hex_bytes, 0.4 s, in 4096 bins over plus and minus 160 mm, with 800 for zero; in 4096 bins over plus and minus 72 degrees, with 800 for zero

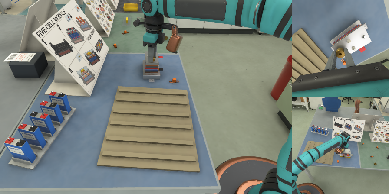R 38 441 787, 0 100 0, 37 0 93, 25. Base. Camera 541, 1 65 76, 100 -2 0

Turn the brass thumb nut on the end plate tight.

80080080080180079FA1D800800800
